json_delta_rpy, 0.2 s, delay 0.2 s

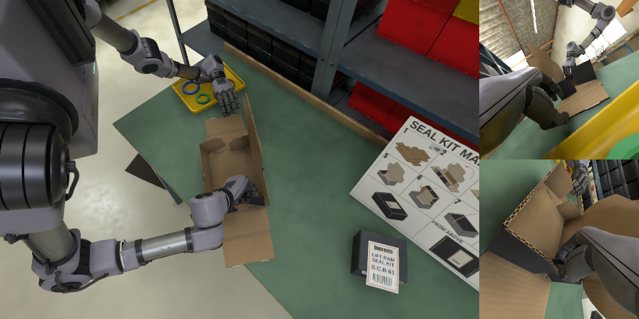R 337 -113 48, 48 -15 -86, 31 95 1, 0, tips 13 41 123, 21 53 125, 5 52 124, -11 51 120, -28 49 110. L 357 266 32, 3 -71 -71, -3 70 -71, 32, tips 15 -26 124, 23 -72 125, 5 -74 125, -13 -75 122, -34 -75 110. Base. Camera 275 -452 841, 8 52 -85, 96 -26 -6

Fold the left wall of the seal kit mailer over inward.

{"left": {"position": {"x": -0.4, "y": -9.5, "z": 0.0}, "grip": 0.42, "thumb": {"thumb_x": 0.1, "thumb_y": 0.9, "thumb_z": -0.3}}}
